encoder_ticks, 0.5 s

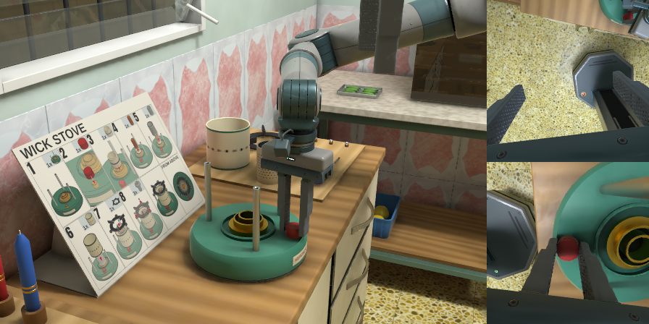R joints 71 12 -90 100 71 -89 27, 520 37 927, 0 0 -100, 88 -48 0, 31. L joints 122 55 -88 122 -59 103 -108, 435 274 1318, 0 0 -100, 0 -100 0, 128. Torso joints 826. Base. Camera 563 993 1455, 6 -92 -38, -100 -6 0
2857,2189,1024,3187,2856,1032,2352,31,3434,2672,1048,3441,1378,3222,815,128,826,0,0,2048

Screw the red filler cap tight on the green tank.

2773,2182,1129,3186,2789,939,3181,24,3434,2672,1048,3441,1378,3222,815,128,826,0,0,2048
